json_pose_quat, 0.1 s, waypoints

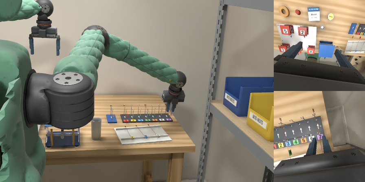R 902 -662 73, 38 5 -92, 13 -99 0, 20. L 811 -19 379, 0 0 -100, -1 -100 0, 110. Camera -747 -374 711, 95 -6 -31, -4 -100 5
{"right": {"position": [0.902, -0.662, 0.073], "rotation": [0.013, -0.979, -0.064, -0.195], "gripper": 0.020}, "left": {"position": [0.811, -0.019, 0.379], "rotation": [0.001, -1.000, 0.006, 0.001], "gripper": 0.110}}

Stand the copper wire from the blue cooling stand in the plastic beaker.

{"right": {"position": [0.902, -0.662, 0.103], "rotation": [0.014, -0.979, -0.063, -0.193]}, "left": {"position": [0.811, -0.039, 0.359], "rotation": [0.034, -0.995, 0.098, 0.005]}}
